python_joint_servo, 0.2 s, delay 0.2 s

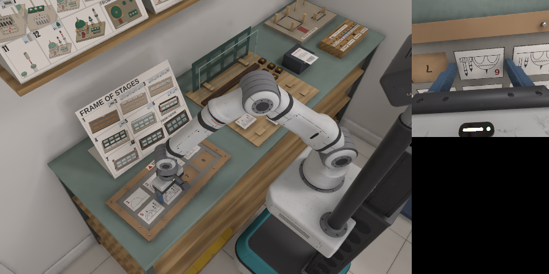R joints -49 43 98 0 39 45, 430 425 24, 0 0 -100, -8 100 0, 86. Torso joints 490. Base. Camera -80 797 1129, 42 -46 -78, -72 -69 2
arm.servo_j([-0.855, 0.743, 1.709, -0.005, 0.688, 0.782])
arm.gripper.move(0.086)
torso.move(0.490)
base.move(0.000, 0.000, 0.000)

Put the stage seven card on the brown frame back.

arm.servo_j([-0.820, 0.628, 1.773, -0.005, 0.738, 0.746])
arm.gripper.move(0.094)
